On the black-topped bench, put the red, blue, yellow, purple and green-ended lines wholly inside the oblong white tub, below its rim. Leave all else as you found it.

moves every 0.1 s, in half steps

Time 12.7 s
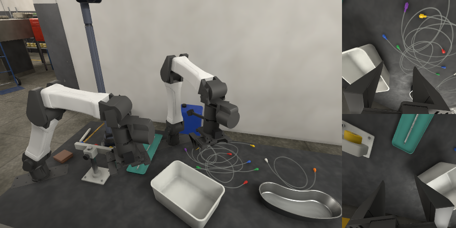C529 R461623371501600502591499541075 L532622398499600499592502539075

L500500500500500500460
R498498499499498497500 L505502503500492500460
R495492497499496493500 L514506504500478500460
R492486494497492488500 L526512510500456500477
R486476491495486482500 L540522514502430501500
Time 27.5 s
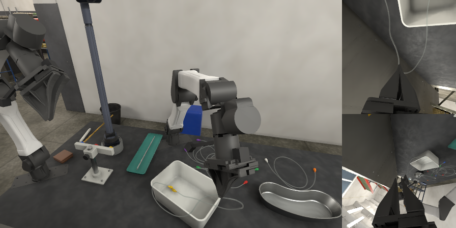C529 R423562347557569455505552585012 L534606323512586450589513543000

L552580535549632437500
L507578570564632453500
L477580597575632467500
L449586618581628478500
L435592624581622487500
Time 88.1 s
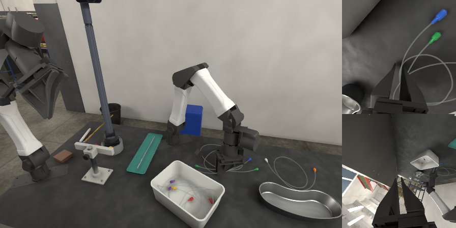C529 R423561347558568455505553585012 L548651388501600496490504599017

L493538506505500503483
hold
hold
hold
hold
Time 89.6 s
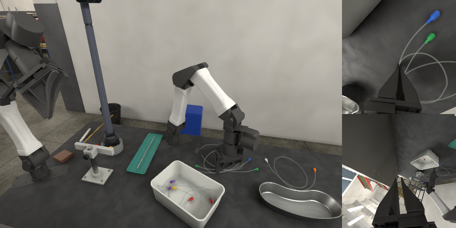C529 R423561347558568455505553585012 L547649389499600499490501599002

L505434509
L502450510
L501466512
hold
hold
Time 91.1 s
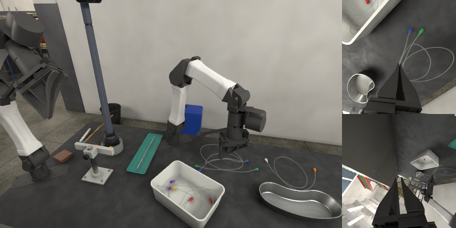C529 R423561347558568455505553585012 L549630389501600498494502600002

L486326529473528472500
L483322527464530463500
L484320524459530456500
L484324519455530455500
L486332516455530455500
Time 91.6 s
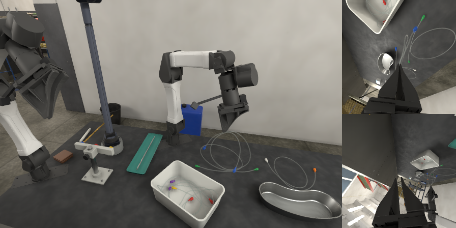C529 R423561347558568455505553585012 L549597390524594475513523597002

L486346516460526457500
L485368513469524463500
L484390510475522468500
L483418508482518478500
L485446508489514486500
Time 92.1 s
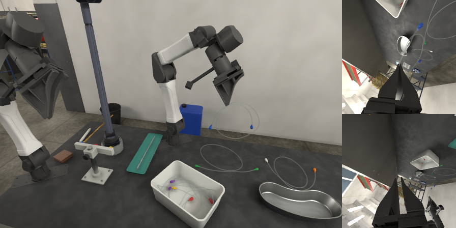C529 R423561347558568455505553585012 L549574391542578453531537588002

L485468508
hold
hold
L488488507498504499500
L489488508
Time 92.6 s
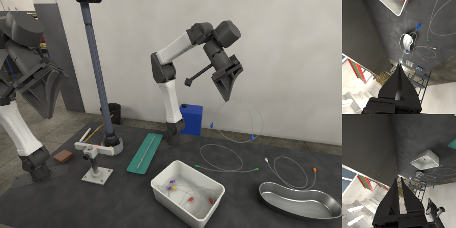C529 R423561347558568455505553585012 L548571391542576451534537586002

hold
hold
L487488505
L485488499496506498500
L476488491498510499500
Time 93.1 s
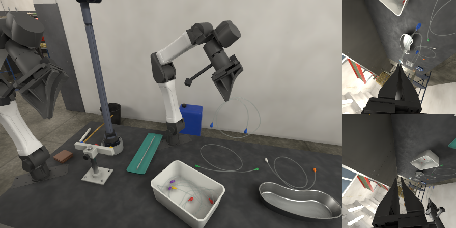C529 R423561347558568455505553585012 L548571391542576450535537586002

L468486478497514501500
L456486462497520501500
L449488449498524504500
L440494434499528506500
L432502419503530508500
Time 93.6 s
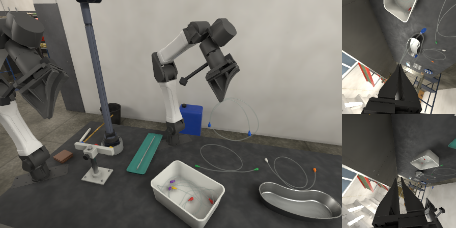C529 R423561347558568455505553585012 L542569386537575444545538581002

L422506406505534509500
L416506397505538504500
L413502389504538502500
L413500384501540498500
L416498383498538495500
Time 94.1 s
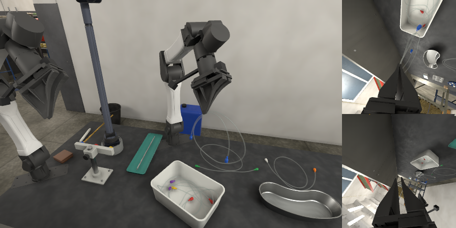C529 R423561347558568455505553585012 L525570366515577438566539564002

L421498386497534492500
L432494395493530490500
L443490405492526489500
L456492420489522490500
L466492431487518490500
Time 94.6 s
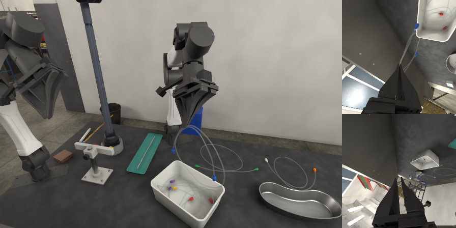C529 R423561347558568455505553585012 L510570348503577436579537549002

L475496444487514490500
L484496453487512490500
L493494459
hold
hold
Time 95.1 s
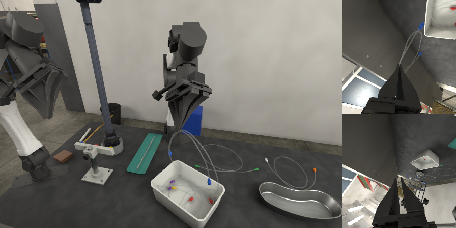C529 R423561347558568455505553585012 L506570343501574433583537542002

hold
hold
hold
hold
hold
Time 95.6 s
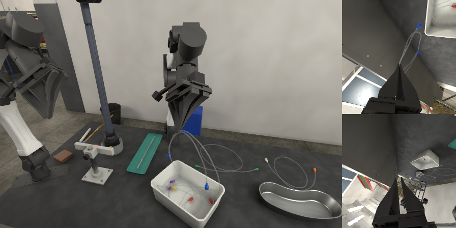C529 R423561347558568455505553585012 L506570343501574432583537541002

hold
hold
hold
hold
hold
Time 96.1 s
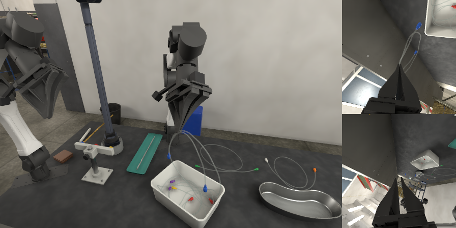C529 R423561347558568455505553585012 L506570343501573432583537541002

hold
hold
hold
L505518498508488506500
L508540515521474516500
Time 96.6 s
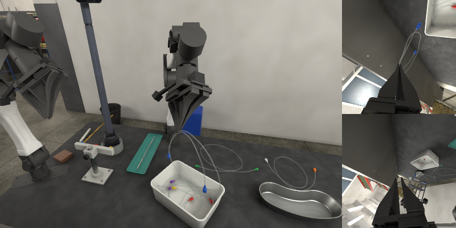C529 R423561347558568455505553585012 L506570343501574432583537541002

L513570539533456529500
L516602565548440538500
L525622587556428542500
L529608598553426538500
L539582596540432528500
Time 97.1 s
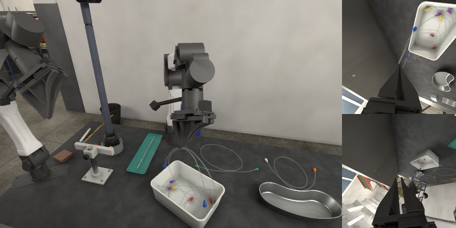C529 R423561347558568455505553585012 L509586348502587451565536567002

L547568584534446518500
L553566571532462508500
L553570560530478503500
L550572554531494499500
L543570549530510497500
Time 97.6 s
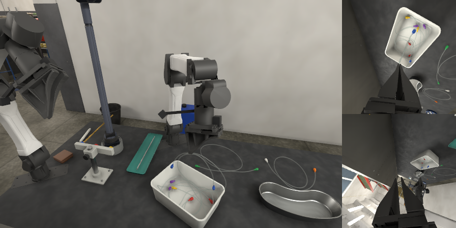C529 R423561347558568455505553585012 L518602362503596474539523589002

L531566541528532493500
L518566537528550491500
L502570534531564495500
L488570530531568495500
L472566527530566497500
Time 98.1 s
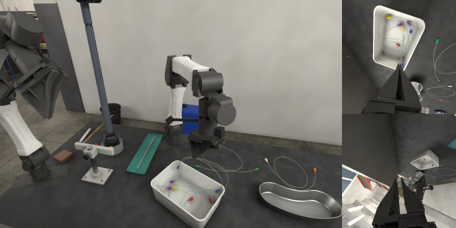C529 R423561347558568455505553585012 L520611367502599486558510581002

L455564525527560499500
L446562521524544500500
L441562517520528500500
L440564505513512500500
L443568491508498497500
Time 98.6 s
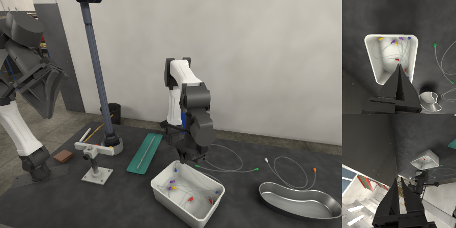C529 R423561347558568455505553585012 L510619372499600499577502563002

L452572475504482497500
L468578461500470496500
L483582446500462496500
L494584438500456496500
L501582436500458496500
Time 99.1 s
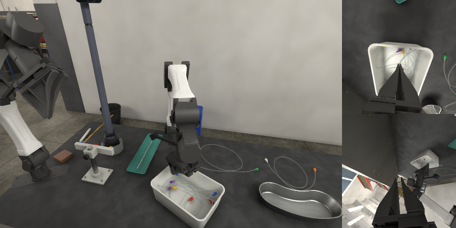C529 R423561347558568455505553585012 L503630367498600501570500571002

L504574440497460496500
L505560452497466496500
L504548462497472496500
L506538474
hold
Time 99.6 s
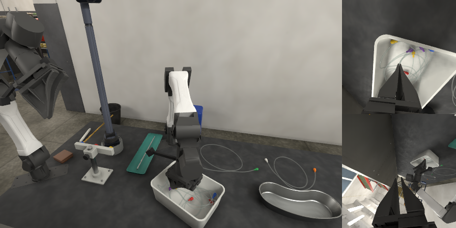C529 R423561347558568455505553585012 L503638360499600499557502582002

hold
hold
hold
hold
hold
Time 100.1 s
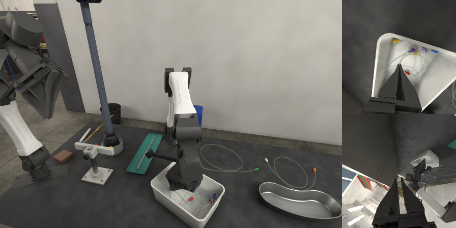C529 R423561347558568455505553585012 L503638359499600498555502583002

hold
hold
hold
hold
hold
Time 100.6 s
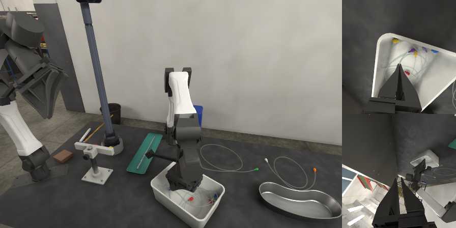C529 R423561347558568455505553585012 L503638359499600498555502583002

L501528503
L497538507
L493544510
L490546511
L491538505
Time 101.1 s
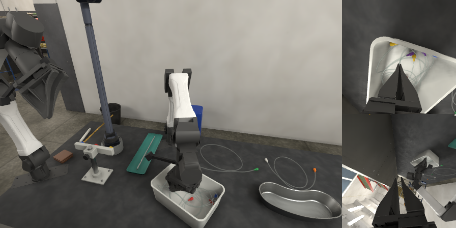C529 R423561347558568455505553585012 L502642361499600500554501584002

L491532500
hold
hold
hold
hold
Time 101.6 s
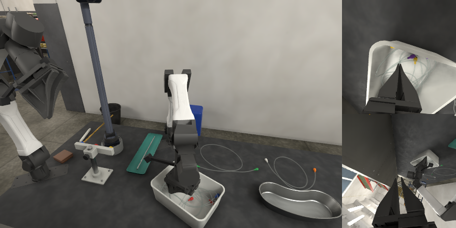C529 R423561347558568455505553585012 L501644360499600499554502584002

hold
L501514503504498497518
hold
hold
hold
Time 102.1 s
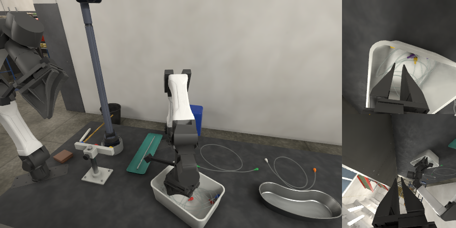C529 R423561347558568455505553585012 L501644360499600499554502584020

hold
hold
hold
L503492504
L506468505
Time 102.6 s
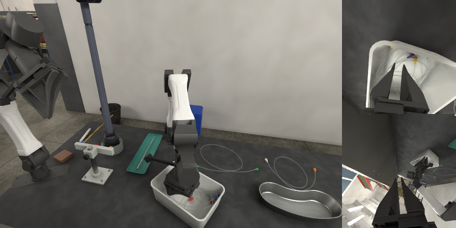C529 R423561347558568455505553585012 L501644360499600499554501584020

L512428503
L517388501
L530358503497496496500
L546350519495492496500
L583374554497482496500
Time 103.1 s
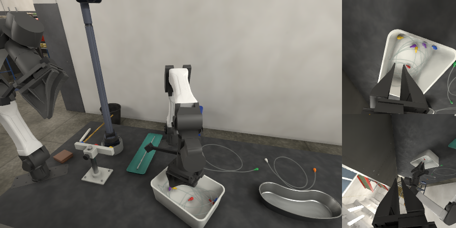C529 R423561347558568455505553585012 L505627357499600496552504586020

L613404584501474498500
L640438603504466497500
L650464608507464499500
L646484613509464500500
L641496615508466502500
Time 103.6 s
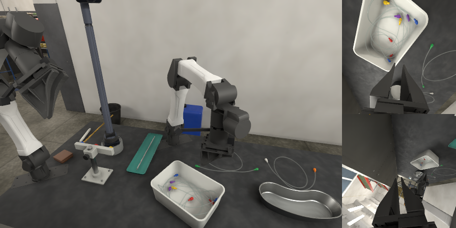C529 R423561347558568455505553585012 L532618371501600496527504596020

L640498612506466501500
L639500609506468501510
L632518600504470502500
L618546584505476503500
L585584553505486504500
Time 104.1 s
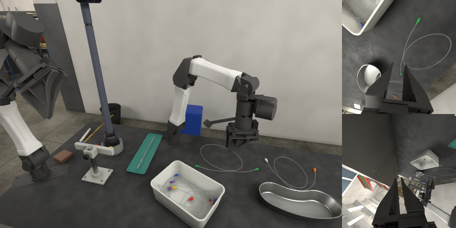C529 R423561347558568455505553585012 L557620390501600498501502600030

L555620524
L527640504
L516638494
L519618489
L523598484
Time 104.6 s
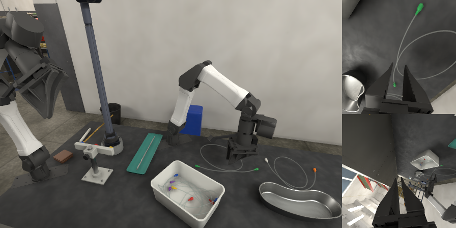C529 R423561347558568455505553585012 L559639394497600502500498600030

L521572483
hold
hold
L509522495499502497500
L504522497500504500497
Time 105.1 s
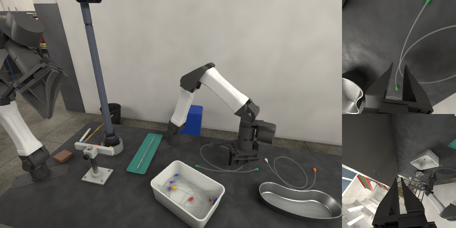C529 R423561347558568455505553585012 L562646391500600499500501600030

L504534495503508499500
L505550494504512500500
L503566493
L500574496
L500564500
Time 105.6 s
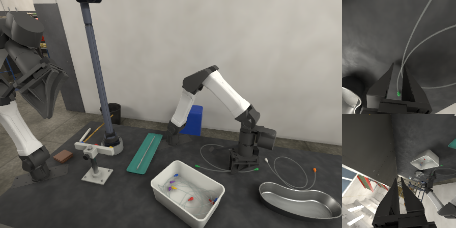C529 R423561347558568455505553585012 L562651390500600500503500600027

hold
L503540499503506499474
hold
L502540496501504498500
hold
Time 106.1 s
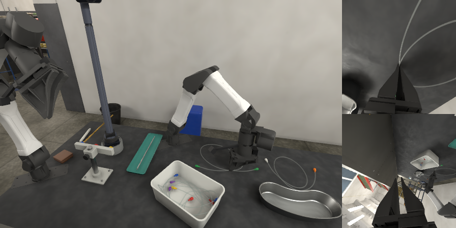C529 R423561347558568455505553585012 L563651393501600504504496600002

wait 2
L500530480491502500500
L501520483
L500498487
L500472491
L499438497
L496400503
L497360507491502500500
L499332511
L496318514489502495500
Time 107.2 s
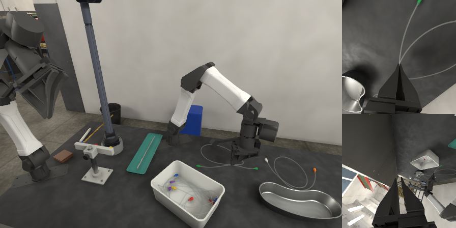C529 R423561347558568455505553585012 L564639392502600501504499600002

L487316518488504492500
L477318520481506484500
L473316520471506473500
L474316519464508463500
L477318511460508459500
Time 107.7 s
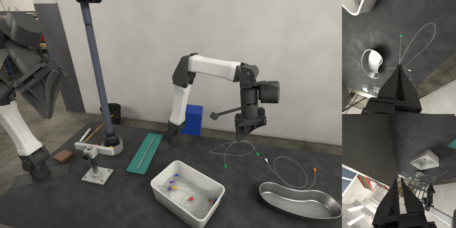C529 R423561347558568455505553585012 L565609393517598489506510599002

L478326499459510456500
L479338488460512459500
L473356478462514464500
L465372470464514472500
L456392462468516478500
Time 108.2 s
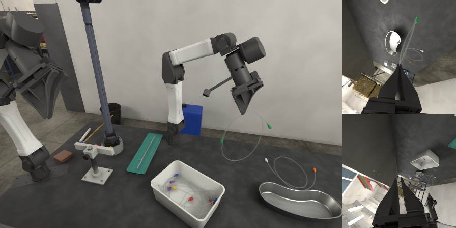C529 R423561347558568455505553585012 L564584392540586468514529595002

L444410454471518486500
L435434450476518495500
L430454447480516504500
L426468446485514508500
L424478445486512511500
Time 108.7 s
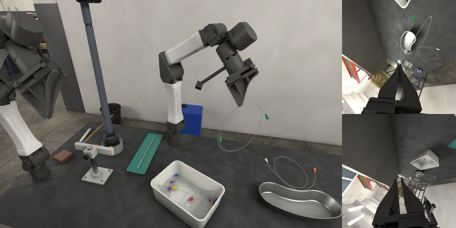C529 R423561347558568455505553585012 L556571382541577451528540587002

L425484443489512515500
L430490443491510515500
L434490443492508516500
L439494443492508516500
L443498442495508515500
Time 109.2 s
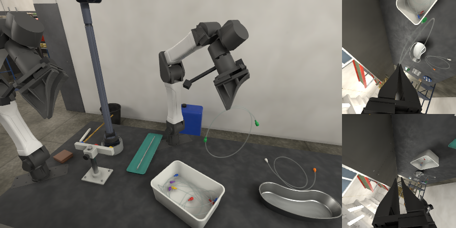C529 R423561347558568455505553585012 L543569371531576443534547582002

L447502444497506516500
L451500444496506514500
L456500448497504512500
L461500455498504510500
L469498459497502507500
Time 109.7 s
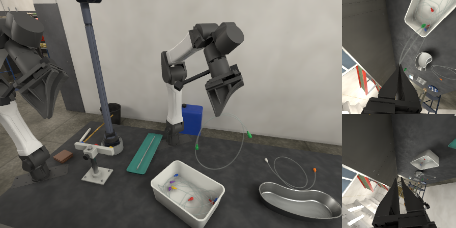C529 R423561347558568455505553585012 L534570362522577441536550579002

L479496466497500505500
L488496474497498505500
hold
L500496487
hold
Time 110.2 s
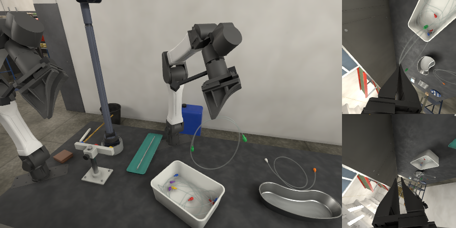C529 R423561347558568455505553585012 L531570359519577440536552578002

hold
hold
hold
hold
hold
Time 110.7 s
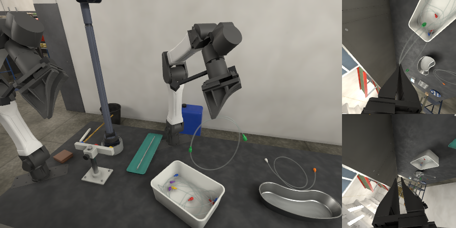C529 R423561347558568455505553585012 L531569359520577440535552578002

L502500492
hold
hold
hold
hold
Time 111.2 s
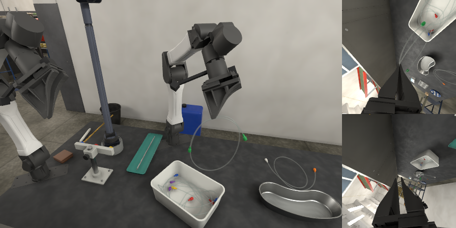C529 R423561347558568455505553585012 L531569359520577440535552578002

hold
hold
hold
hold
hold
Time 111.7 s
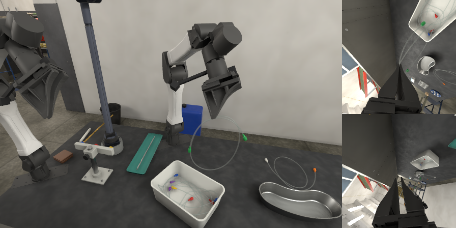C529 R423561347558568455505553585012 L531569359520577440535552578002

hold
hold
L494516489508508497500
L487534485514518493500
L476558480525530490500
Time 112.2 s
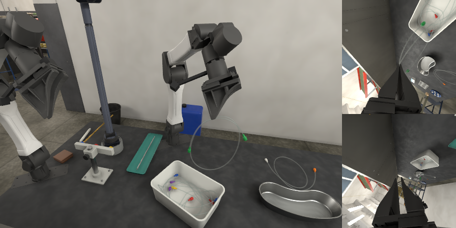C529 R423561347558568455505553585012 L530570358519578440537551578002

L469580481533542487500
L467594487538546485500
L468604494540546486500
L472600509539538487500
L478590523535530492500
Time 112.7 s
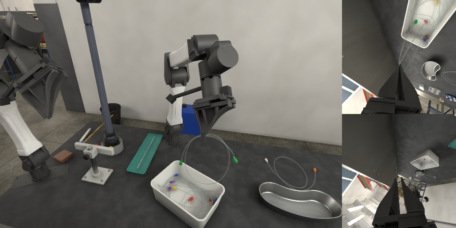C529 R423561347558568455505553585012 L524581355511585448555538574002

L485578533531520495500
L490570540528512498500
L495562544527506499500
L498556547524502500500
L506550549522500499500
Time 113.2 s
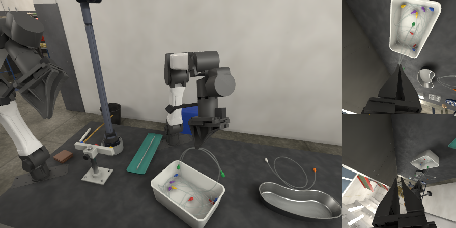C529 R423561347558568455505553585012 L521596360506594465562524575002

L512550550522498499500
L518550546522496499500
L521552541523494502500
L513554535525490503500
L499558526529488505500
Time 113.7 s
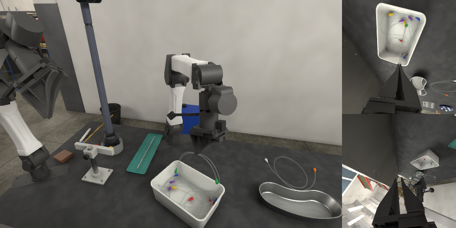C529 R423561347558568455505553585012 L522605366504597478560515579002

L476568518530484507500
L458576509533478509500
L444586502533470509500
L435590487530462507500
L445596472520448505500
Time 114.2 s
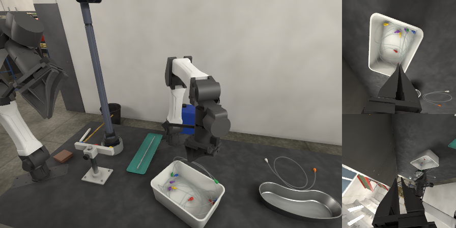C529 R423561347558568455505553585012 L516616369500600495552505585002

L458604454513436501500
L475614435505426498500
L487620423502420496500
L495618420498420495500
L501608423496426494500
